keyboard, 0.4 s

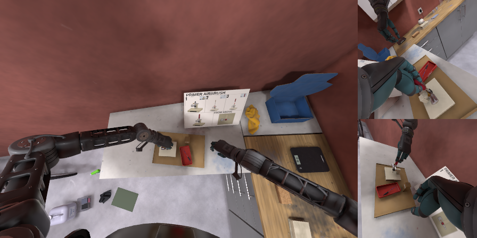R 208 742 97, -1 100 0, -69 -1 72, 22, tips 15 29 125, 24 65 126, 6 65 125, -10 41 66. L -80 811 138, 1 100 -1, -98 1 18, 6, tips 14 -36 124, 23 -58 125, 6 -56 126, -10 -42 56. Base. Head 6 69. Camera 971, 0 93 36, 100 0 0

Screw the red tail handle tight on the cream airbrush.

L> d1 w1 e43 l1 x6
